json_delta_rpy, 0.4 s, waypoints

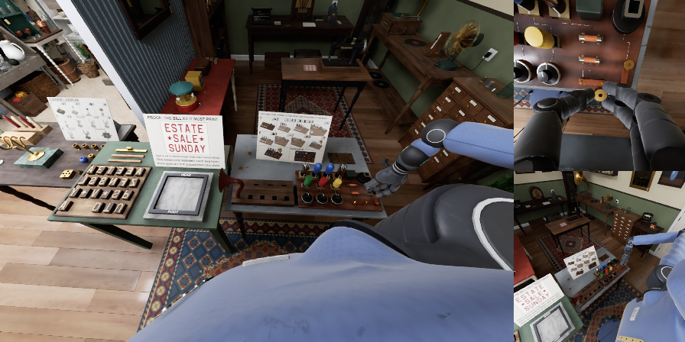R 298 -695 149, -1 1 -100, -37 -93 -1, 12, tips 0 -19 176, 15 15 178, -15 15 178. Base. Head -20 54. Camera 119 -36 879, 55 -19 -81, -34 -94 -1

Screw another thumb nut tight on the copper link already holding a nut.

{"arm": {"position": {"x": -34.5, "y": -55.3, "z": -37.4}, "rotation": {"roll": -0.6, "pitch": -0.3, "yaw": 4.0}, "grip": 0.00, "thumb": {"thumb_x": 0.0, "thumb_y": 8.9, "thumb_z": -3.1}, "index": {"index_x": 0.0, "index_y": -7.5, "index_z": -2.0}, "middle": {"middle_x": 0.0, "middle_y": -6.2, "middle_z": -2.8}}}
